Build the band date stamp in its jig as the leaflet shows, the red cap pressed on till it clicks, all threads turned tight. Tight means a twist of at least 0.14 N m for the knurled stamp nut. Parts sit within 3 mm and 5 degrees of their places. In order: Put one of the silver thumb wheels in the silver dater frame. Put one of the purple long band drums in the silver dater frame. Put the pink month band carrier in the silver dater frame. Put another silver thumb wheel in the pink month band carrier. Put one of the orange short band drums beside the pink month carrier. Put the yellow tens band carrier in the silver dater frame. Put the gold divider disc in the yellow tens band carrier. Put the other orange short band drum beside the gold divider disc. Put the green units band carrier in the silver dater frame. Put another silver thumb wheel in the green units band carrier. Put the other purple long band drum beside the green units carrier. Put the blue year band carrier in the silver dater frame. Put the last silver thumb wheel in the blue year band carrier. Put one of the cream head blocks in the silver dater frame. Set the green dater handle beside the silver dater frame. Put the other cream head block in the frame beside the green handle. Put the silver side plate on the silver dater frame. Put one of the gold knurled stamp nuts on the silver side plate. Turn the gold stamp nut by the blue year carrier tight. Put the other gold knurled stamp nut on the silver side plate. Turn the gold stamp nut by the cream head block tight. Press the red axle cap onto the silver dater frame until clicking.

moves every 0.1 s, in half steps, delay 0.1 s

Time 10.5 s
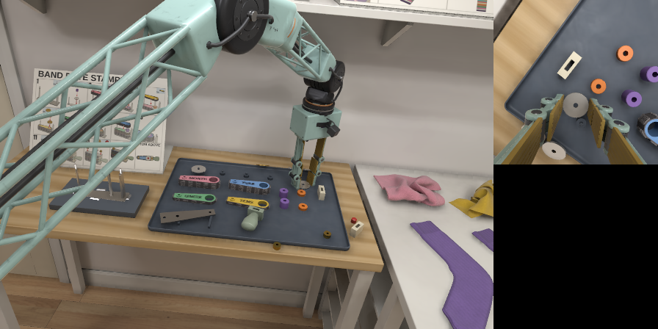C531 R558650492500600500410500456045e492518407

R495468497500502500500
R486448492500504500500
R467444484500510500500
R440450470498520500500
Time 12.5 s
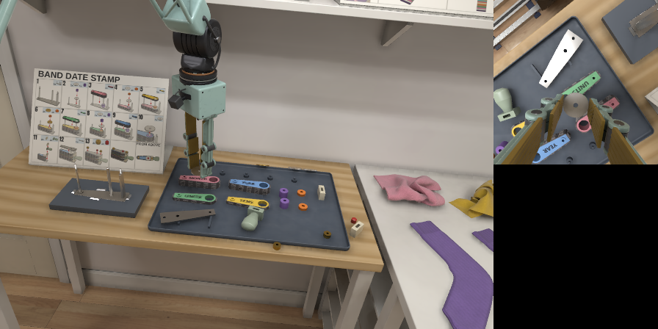C531 R475626465502600501437501578045e440464383

R395486492499548504500
R395486490499546504500
R395486492499544504500
R395486492499540504500
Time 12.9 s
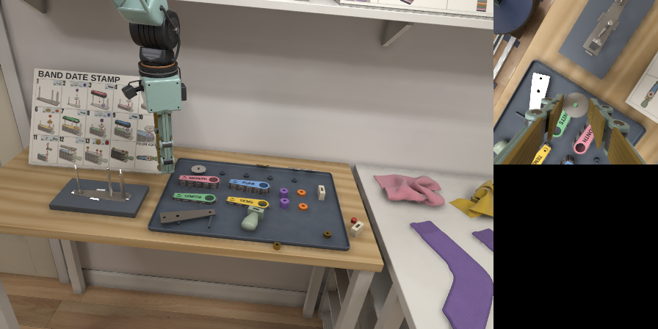C531 R450623463502600501473500596045e424457378

R397488492499536504500
R401490491499532504500
R414494495499526506500
R432498496499518506500
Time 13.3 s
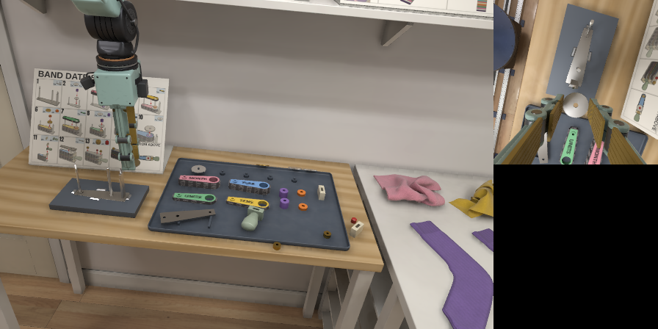C531 R428620461502600500500500600045e413454375

R451502498499510504500
R469506499499506504500
R482506501
R492506501
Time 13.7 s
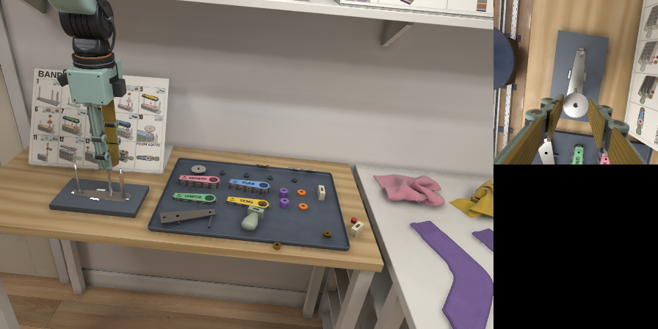C531 R419621460501600500507500600045e410454375

hold
hold
hold
hold
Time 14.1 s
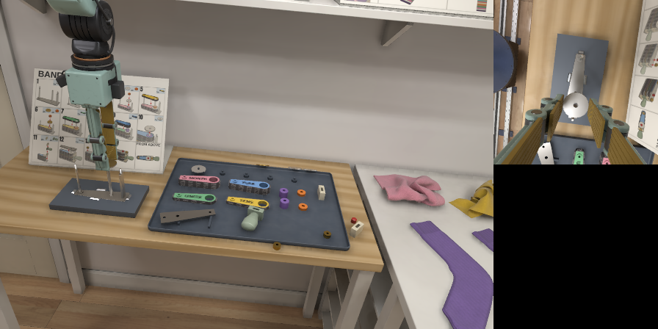C531 R418621460500600500507500600045e410454376

hold
R500502500
R498508498
R498512498
R500510500
R502510500
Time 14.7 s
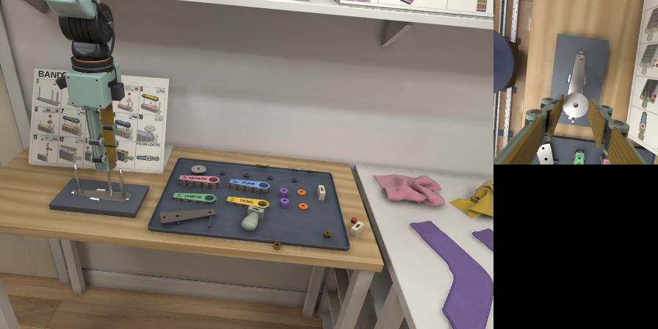C531 R418623460500600500507500600045e410455377

R500510498
R500510498
hold
hold
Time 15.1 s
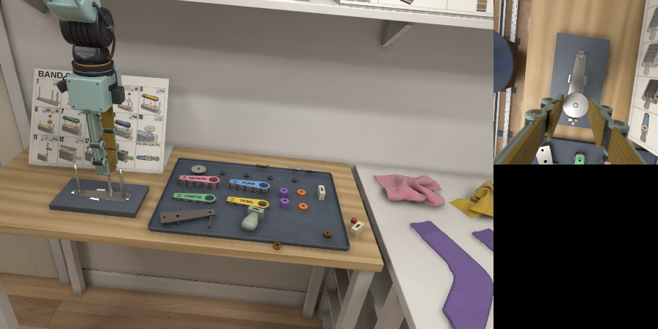C531 R418625459500600500507500600045e411456378

hold
R500508502
R500518500
R500536500
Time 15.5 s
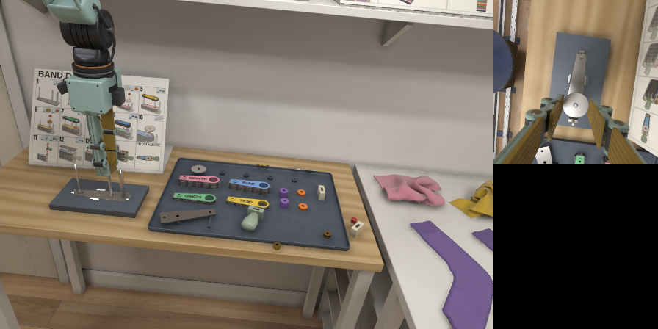C531 R418627460500600499507501600045e411456379

R500550500502500500500
R500560502
R500560500
R500556500
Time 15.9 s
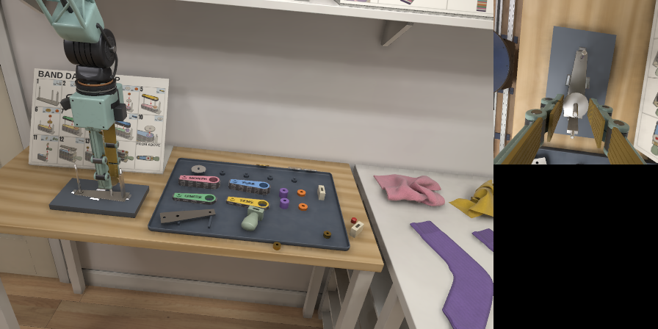C531 R418637460500600500507500600045e411460385

R500546500
R500532500
R500520500
hold
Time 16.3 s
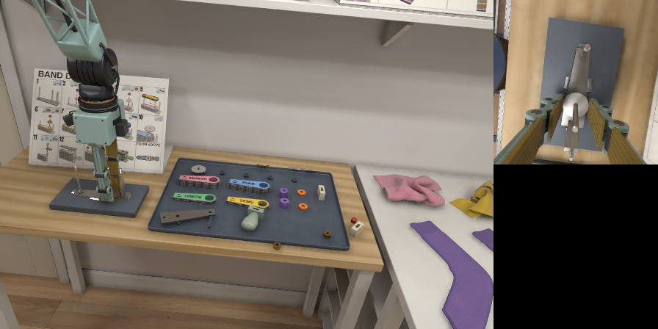C531 R418647460500600500507500600045e412465392

hold
R500502500500500500510
R500502500500500500508
hold
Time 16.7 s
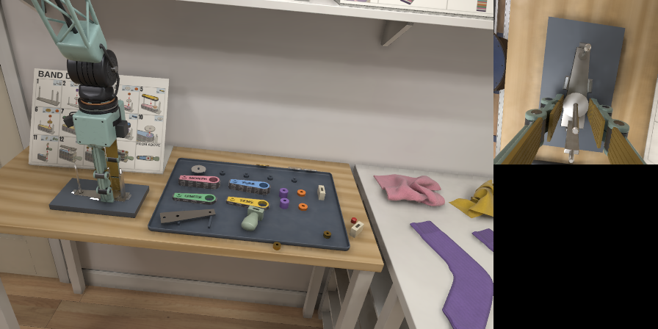C531 R418647460500600500507500600045e412465392

hold
hold
R500492498
R504484499
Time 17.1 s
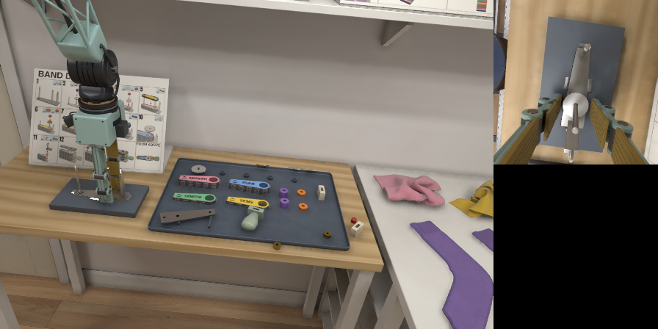C531 R418647460500600500507500600054e412465392

R522480498
R544484496
R570488494
R588490495
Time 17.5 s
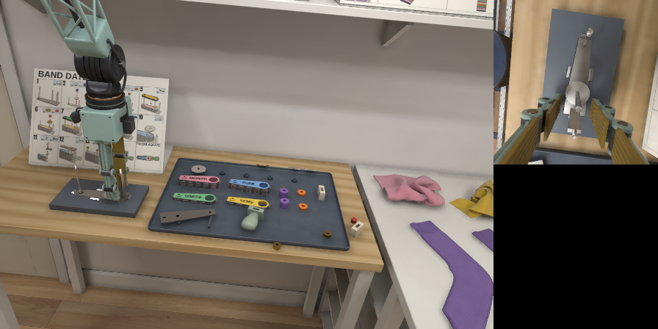C531 R427643459500600500507500600054e417463389

R601494495
R602494492
R604496492
R605494494
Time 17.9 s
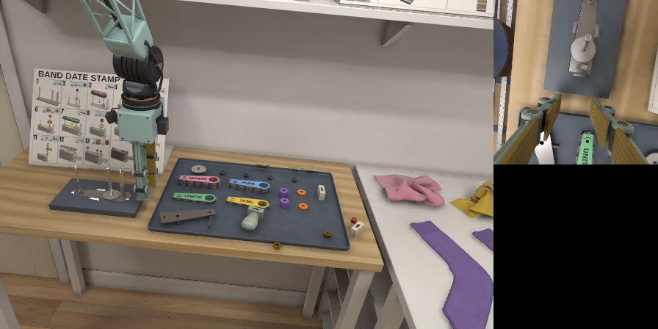C531 R449641457498600500507500600054e430464387

R605496498
R606496500
R607496506
R605494510
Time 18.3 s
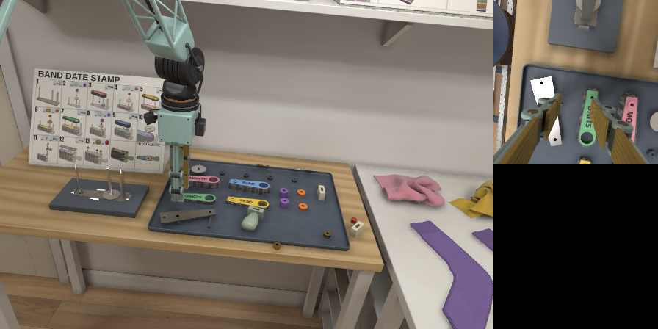C531 R472640458498600500507500600054e443467386

R604494514
R602494517
R603494521
R602492525
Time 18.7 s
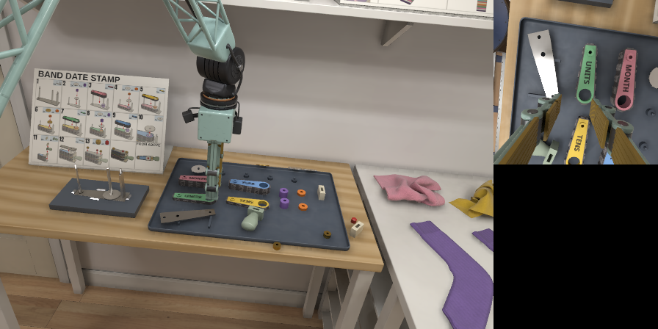C531 R494638461498600500507500600054e455472387

R602494529
R601494531
R599494531
R599494533
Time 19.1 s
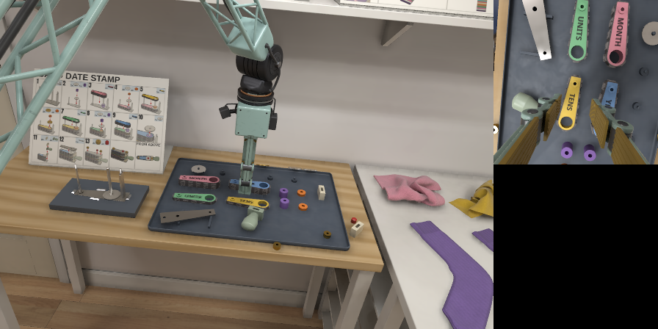C531 R516637467498600499507501600054e466480390

R595498532
R588500529
R572502526
R554504519
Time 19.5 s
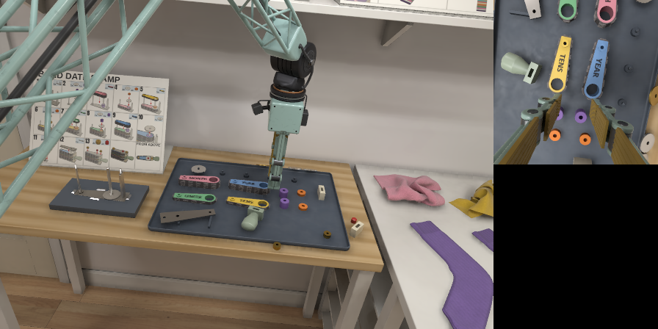C531 R535636473498600499507501600054e477489393

R535506512
R522508508
R511506504501500496500
R505504503
